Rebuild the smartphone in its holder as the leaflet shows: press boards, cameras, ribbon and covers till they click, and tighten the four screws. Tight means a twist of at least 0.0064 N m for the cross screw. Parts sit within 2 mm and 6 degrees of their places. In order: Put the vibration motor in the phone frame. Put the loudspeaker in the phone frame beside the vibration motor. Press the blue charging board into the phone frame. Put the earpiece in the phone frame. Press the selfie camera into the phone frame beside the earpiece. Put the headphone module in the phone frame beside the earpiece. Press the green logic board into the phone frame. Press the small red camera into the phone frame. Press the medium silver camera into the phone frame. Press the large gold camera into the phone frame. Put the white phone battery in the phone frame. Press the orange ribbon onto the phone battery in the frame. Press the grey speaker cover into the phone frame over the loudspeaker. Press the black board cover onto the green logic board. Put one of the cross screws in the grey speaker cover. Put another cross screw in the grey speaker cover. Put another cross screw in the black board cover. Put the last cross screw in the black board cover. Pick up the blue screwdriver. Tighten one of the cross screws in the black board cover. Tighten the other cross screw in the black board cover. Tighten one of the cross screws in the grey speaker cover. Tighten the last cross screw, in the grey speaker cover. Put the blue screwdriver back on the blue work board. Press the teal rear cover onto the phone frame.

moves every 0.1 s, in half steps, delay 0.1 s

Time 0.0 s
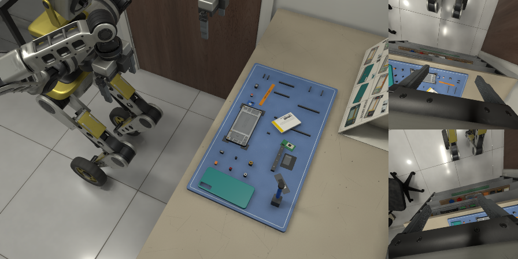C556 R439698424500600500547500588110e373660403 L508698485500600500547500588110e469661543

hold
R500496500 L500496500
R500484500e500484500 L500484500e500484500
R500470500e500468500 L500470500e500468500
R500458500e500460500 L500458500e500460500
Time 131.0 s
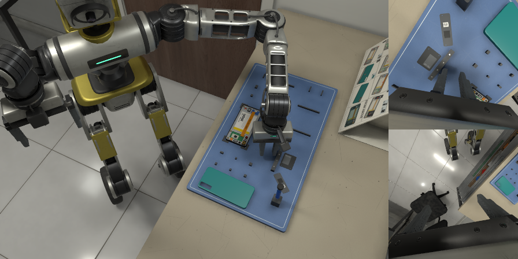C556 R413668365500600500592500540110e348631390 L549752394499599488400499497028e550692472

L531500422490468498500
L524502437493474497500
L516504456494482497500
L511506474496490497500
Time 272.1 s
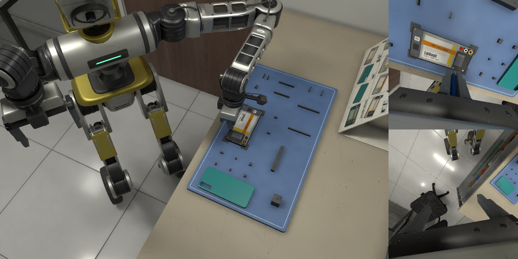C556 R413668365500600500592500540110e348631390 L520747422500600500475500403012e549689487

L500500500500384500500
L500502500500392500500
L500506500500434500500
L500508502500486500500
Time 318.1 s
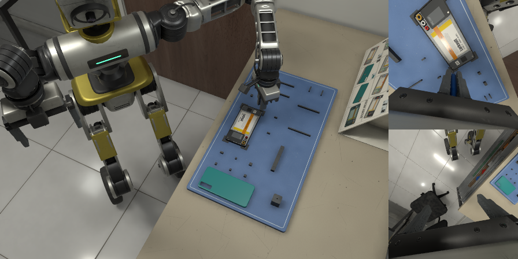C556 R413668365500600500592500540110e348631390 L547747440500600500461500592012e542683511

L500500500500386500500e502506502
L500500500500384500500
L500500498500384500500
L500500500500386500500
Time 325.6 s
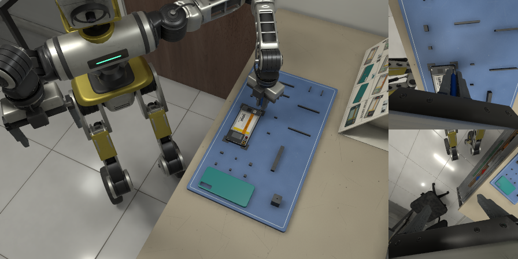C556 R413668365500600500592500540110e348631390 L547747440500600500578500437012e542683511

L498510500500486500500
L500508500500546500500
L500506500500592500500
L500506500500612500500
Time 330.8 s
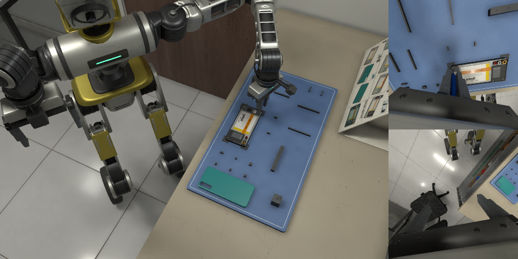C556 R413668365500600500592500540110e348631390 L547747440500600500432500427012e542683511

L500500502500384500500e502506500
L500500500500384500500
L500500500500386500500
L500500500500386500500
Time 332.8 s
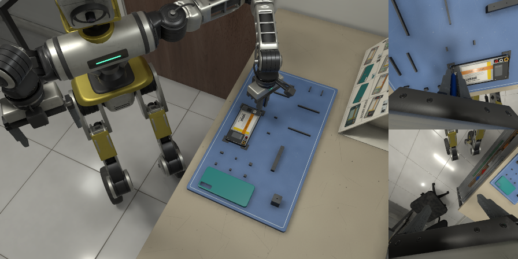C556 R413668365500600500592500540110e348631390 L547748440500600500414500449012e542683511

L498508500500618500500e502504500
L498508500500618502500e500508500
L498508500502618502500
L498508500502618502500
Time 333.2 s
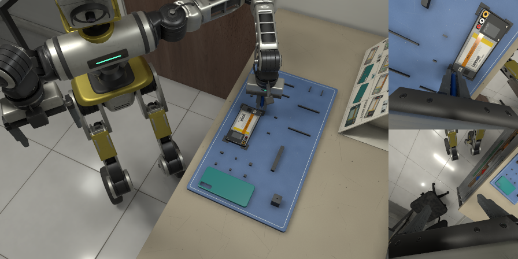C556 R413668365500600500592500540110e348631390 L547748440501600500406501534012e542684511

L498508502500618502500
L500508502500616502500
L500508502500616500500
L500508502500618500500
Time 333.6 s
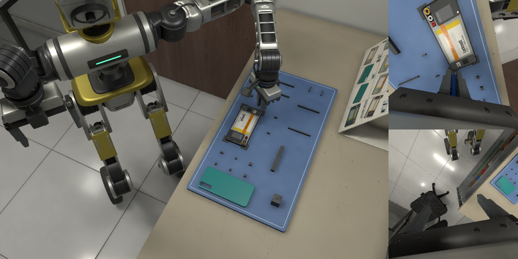C556 R413668365500600500592500540110e348631390 L547748440500600500467500594012e542683511

L500508502502618500500
L500508502502618500500
L500508500502618500500e502504500
L500508500500610500500e502508500
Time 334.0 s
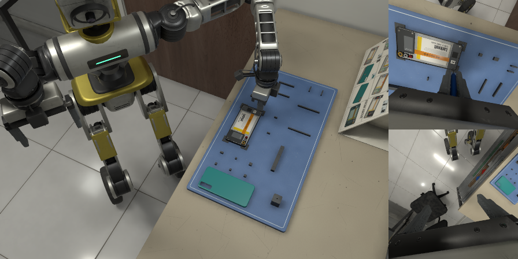C556 R413668365500600500592500540110e348631390 L547748440500600500552500585012e542683511

L500508500500568500500
L500508502502524500500
L500508502502506500500
hold
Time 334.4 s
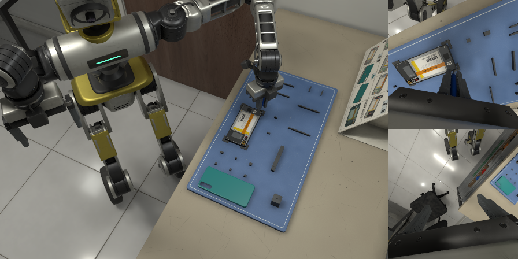C556 R413668365500600500592500540110e348631390 L547748440500600500588500548012e542684511

hold
hold
L502500502500500502494
L502494502500500502494
L502490500500502500494
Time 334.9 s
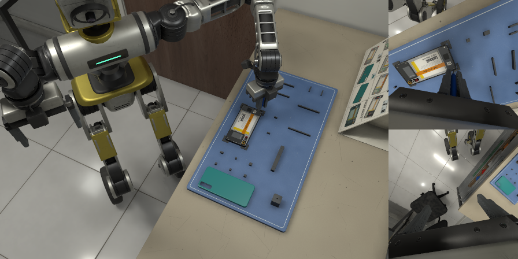C556 R413668365500600500592500540110e348631390 L547748440500600500588500548012e541684512

L500488498
L500482498
L501474496500498500500
L500478478500488500500
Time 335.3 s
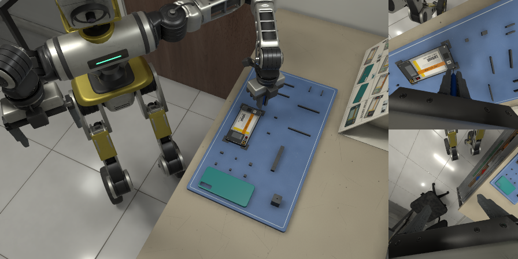C556 R413668365500600500592500540110e348631390 L547745440500600500588500547012e541684512

L501486451500476500500
L504494427502464500500
L505498409500456500500
L504500403500454500500
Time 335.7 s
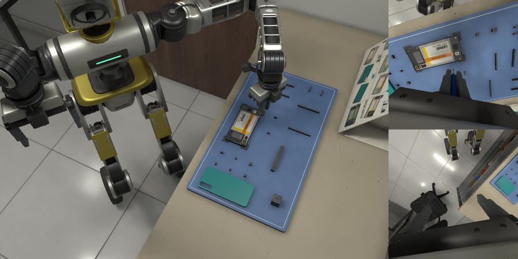C556 R413668365500600500592500540110e348631390 L547741430500600500578500562012e546686502

L502500401500452498500
L504500401498452498500e511514400
L504500403498452500500e504506405
L504500403498452500500
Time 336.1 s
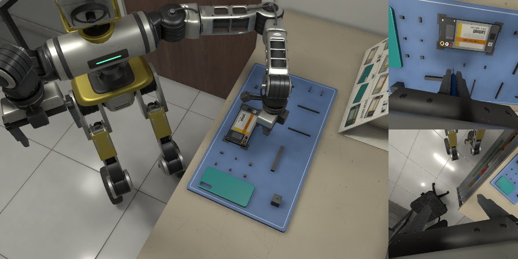C556 R413668365500600500592500540110e348630390 L548741408500600501551500586012e550691480

L504500403498452498500
L504500401498452498500
L504500401498452500500
L504500401498452500500
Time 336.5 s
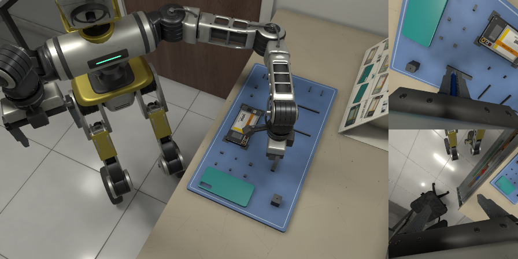C556 R413668365500600500592500540110e348631390 L549741386500600500516500599012e548692458

L506500405500454498500
L505500418500460498500
L504500434498468498500
L505500454498478500500
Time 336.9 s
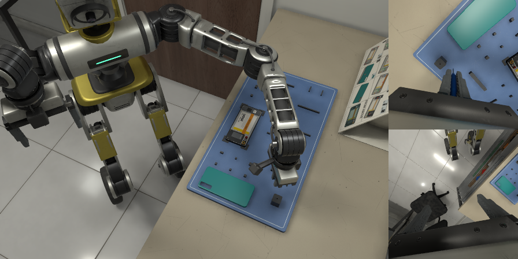C556 R413668365500600500592500540110e348631390 L549741366499600501481499598012e538692436

L505500472498486500500
L503502486
L501502494498498498500
hold
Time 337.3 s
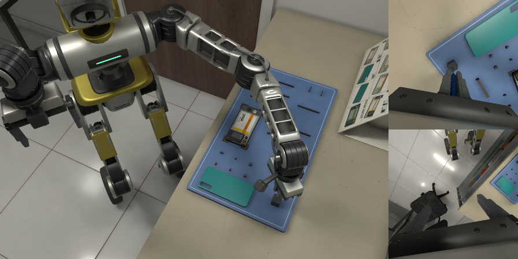C556 R413668365500600500592500540110e348631390 L550742358500600500470500595012e533691428

hold
hold
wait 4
L500504500
L500506500
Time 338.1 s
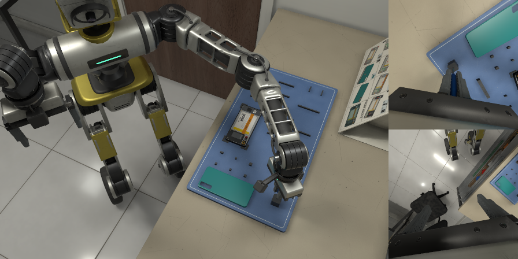C556 R413668365500600500592500540110e348631390 L550742358500600500469500595012e533691428

L502508500
L500508500
L500510500
L500510498
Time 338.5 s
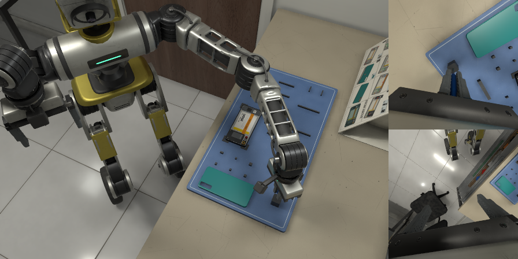C556 R413668365500600500592500540110e348631390 L550744358500600500469500595012e533692428

L500506498
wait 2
L500500500
L500496498
L500494498
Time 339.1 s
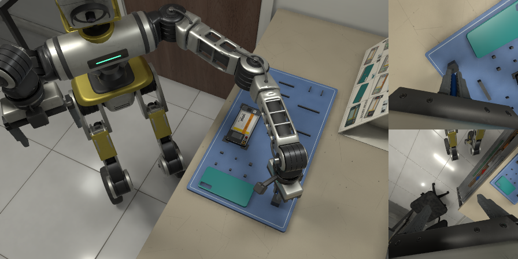C556 R413668365500600500592500540110e348631390 L550744358500600500469500595012e533692428

L498496500
L500504500
L500510500
L500508500
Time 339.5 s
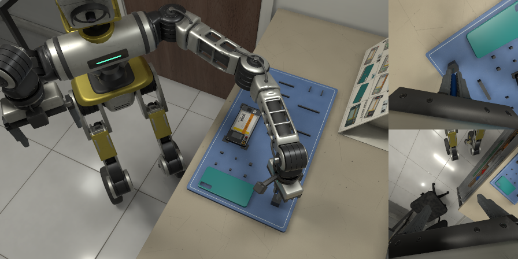C556 R413668365500600500592500540110e348631390 L550744358500600500469500595012e533692428

hold
hold
L500510500
L500518500
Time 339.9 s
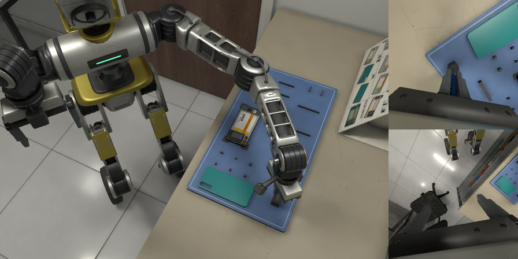C556 R413668365500600500592500540110e348631390 L550745358500600500469500595012e533692428

L500520500
L500518500
L500512500
L500506500
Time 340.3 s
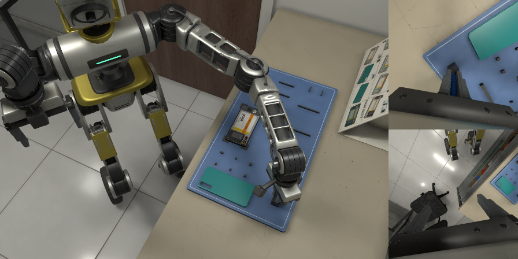C556 R413668365500600500592500540110e348631390 L550749358500600500469500595012e532694428

hold
hold
L500500500
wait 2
L500500500500500500522
hold
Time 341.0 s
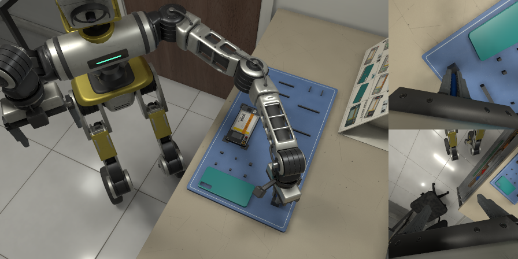C556 R413668365500600500592500540110e348631390 L550750358500600500469500595012e532694428

hold
hold
L500492500
L500474500
L500452500
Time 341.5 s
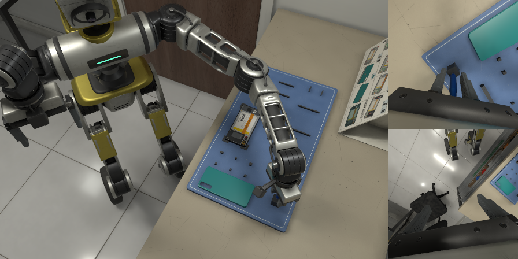C556 R413668365500600500592500540110e348631390 L550749358500600500469500595034e532694428

L500430500
L500418500
L500414500
L500432500502500500540
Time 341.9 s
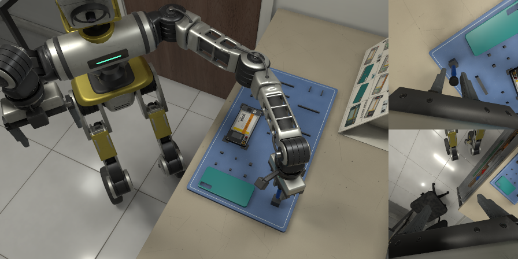C556 R413668365500600500592500540110e348631390 L550735358500600499469501595034e533687428

L500462500502500500540
L487486504500508500540
L465498512500522500516
L441502521500538500500
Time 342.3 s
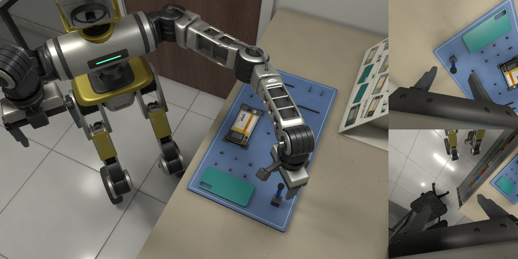C556 R413668365500600500592500540110e348631390 L549725358500600500472500596079e532683427

L420500528500552500500
L408500534500560502500
L404500535502562502500
L412500532502558500500
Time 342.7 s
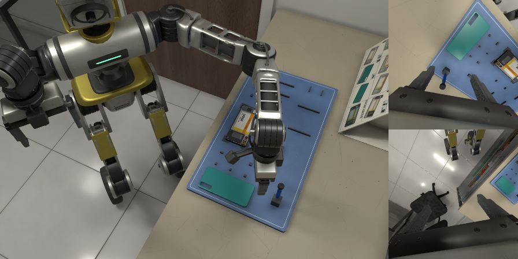C556 R413668365500600500592500540110e348631390 L533725364500600499508501600086e538685435

L426500527500548500500
L446502518500536502500
L465504512502524502500
L480512506502512502500
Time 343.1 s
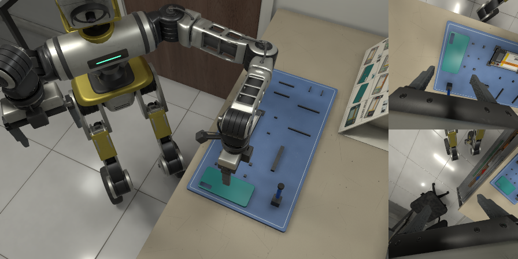C556 R413668365500600500592500540110e348631390 L516725370501600499544500590086e539687437

L492522500
L500542500500500500500
L502564500
L500578500
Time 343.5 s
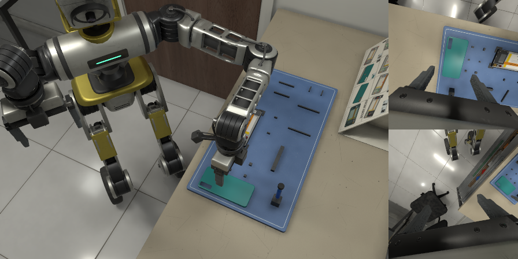C556 R413668365500600500592500540110e348631390 L514730371500600500549500587086e539689437

L500582500
L500574500
L500560500
L500542500
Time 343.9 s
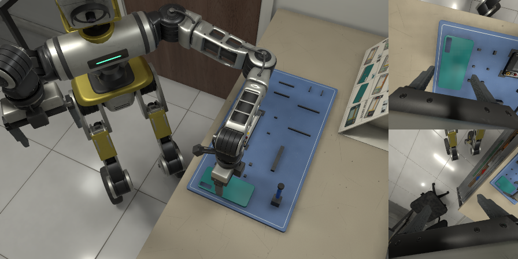C556 R413668365500600500592500540110e348631390 L514748371500600500549500587086e539697438

L500522500
L500508500
hold
hold
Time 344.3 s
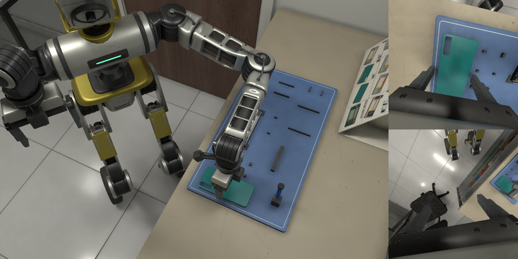C556 R413668365500600500592500540110e348631390 L514754371500600500549500587086e539699439

hold
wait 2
L500512500500496500500
L502522502500494500500
L500518502500496500500
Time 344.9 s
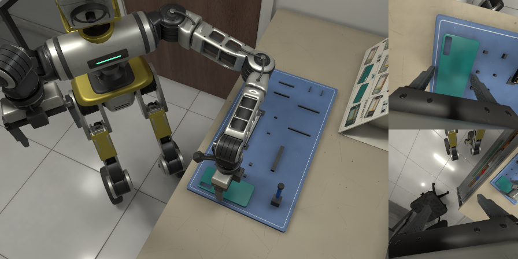C556 R413668365500600500592500540110e348631390 L514755371500600500547500588086e539700439

L500508502
L500504500
hold
L500500500
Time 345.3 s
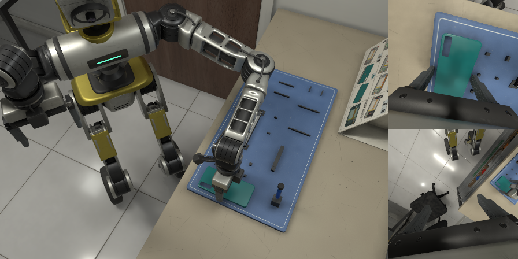C556 R413668365500600500592500540110e348631390 L514757371500600500546500589086e539701439

L500500500500500500497
hold
L500500500500500500497
hold
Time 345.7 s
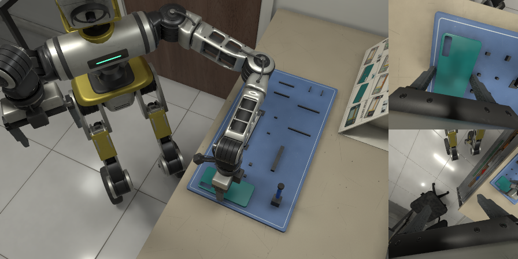C556 R413668365500600500592500540110e348631390 L514757371500600500546500589080e539701439

L500498500500500500497
hold
L500500500500500500497
hold
L500500500500500500497
L500500500500500500497
L500500500500500500497
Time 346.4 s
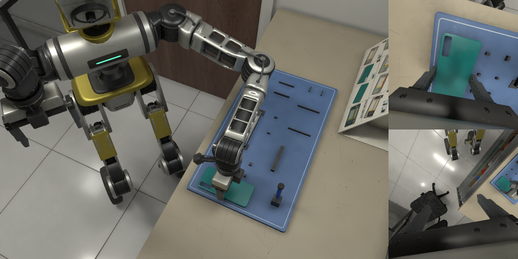C556 R413668365500600500592500540110e348631390 L514757371500600500546500589077e539701439

L500500500500500500497
L500500500500500500497
L500498500500500500497
L500484500500500500497
L501472504500496500497
L508476524500482500497
L518486546500464500497
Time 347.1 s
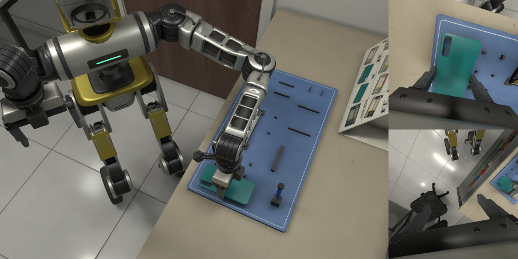C556 R413668365500600500592500540110e348631390 L514753372500600500543500590077e539699439

L529494571500446500500
L534498588502432500500
L537500595502426500500
L537500595500426500500
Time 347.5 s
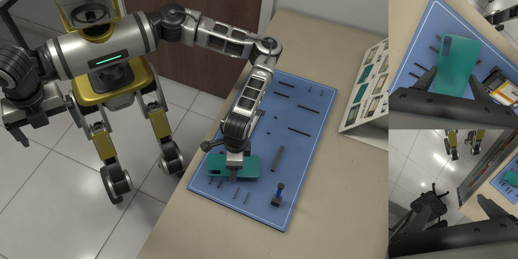C556 R413668365500600500592500540110e348631390 L521752389500600500500500600077e546699454

L537500595500426500500
L537500596502426502500
L537500596502424502500
L538500593500426500500
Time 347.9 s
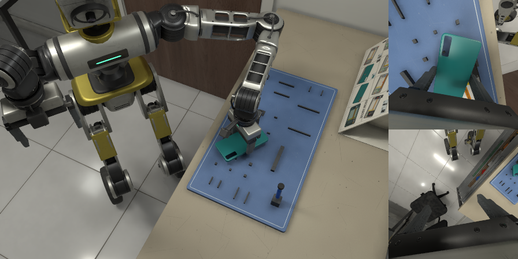C556 R413668365500600500592500540110e348631390 L529752410500600500445500584077e550696477

L532500579500438500500
L525500564502450500500
L516502544502464500500
L511504527500480500500
